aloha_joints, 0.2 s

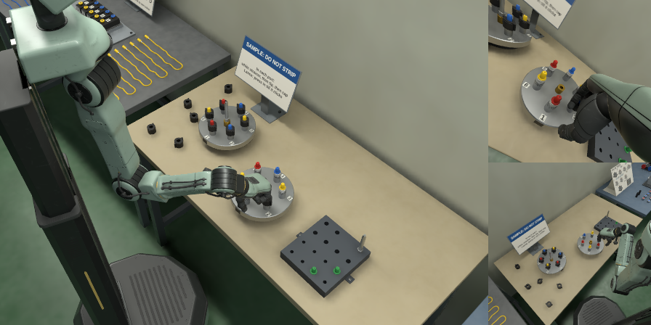R joints 42 0 119 32 -97 -50, 453 -180 979, 0 0 -100, 95 30 0, 26, tips 19 23 149, 20 85 149, 8 52 89, -13 49 79. Torso joints 768. Base. Camera 41 -1093 2328, 25 60 -75, 92 -39 0
[0.734, -0.006, 2.084, 0.551, -1.691, -0.866, 0.23, 0.019, 0.023, 0.149, 0.020, 0.085, 0.149, 0.008, 0.052, 0.089, -0.013, 0.049, 0.079, 0.768, 0.000, 0.000, 0.000]

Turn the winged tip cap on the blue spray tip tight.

[0.681, 0.022, 2.050, 0.529, -1.667, -0.830, 0.24, 0.019, 0.023, 0.148, 0.020, 0.087, 0.149, 0.007, 0.052, 0.089, -0.013, 0.049, 0.079, 0.768, 0.000, 0.000, 0.000]
